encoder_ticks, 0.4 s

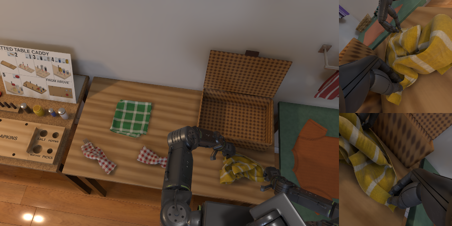R joints 30 57 -82 110 -1 -49 81, 395 -216 14, 0 0 -100, 99 10 0, 0, tips 13 30 105, 19 42 106, 5 43 106, -11 38 102, -23 39 92. L joints 78 5 -142 65 2 16 78, 476 -16 13, 1 0 -100, -5 100 0, 0, tips 11 -31 105, 18 -42 105, 1 -42 106, -11 -38 103, -24 -40 92. Torso joints 828. Base. Camera -29 219 1420, 45 6 -89, 15 -99 1
2386,2695,1111,3297,2041,1488,2972,0,13,30,105,19,42,106,5,43,106,-11,38,102,-23,39,92,2932,2110,432,2790,2069,2233,2941,0,11,-31,105,18,-42,105,1,-42,106,-11,-38,103,-24,-40,92,828,0,0,2048

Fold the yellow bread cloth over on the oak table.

2404,2708,1105,3311,2064,1502,2940,0,16,60,91,16,28,99,4,34,102,-11,38,102,-23,39,92,2942,2121,443,2810,2030,2229,2975,0,16,-62,91,16,-25,97,4,-33,101,-11,-39,102,-23,-41,92,827,0,0,2048
